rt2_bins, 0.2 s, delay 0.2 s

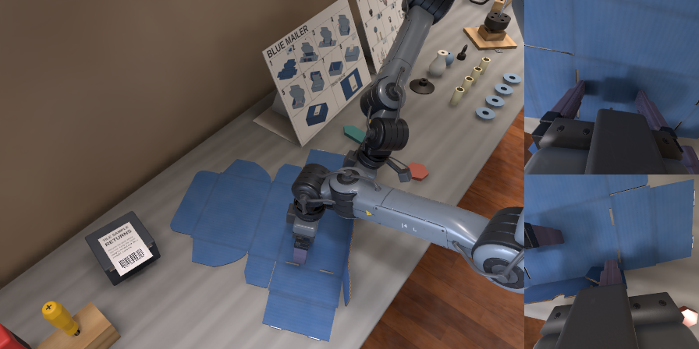R 270 -81 847, 26 -1 -97, -4 -100 0, 0. L 350 69 805, 1 0 -100, -3 -100 0, 94. Base. Camera 321 584 1625, 16 -64 -75, -97 -24 -1

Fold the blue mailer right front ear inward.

0 119 135 124 128 128 128 254 128 128 128 128 128 128 0 128 128 128
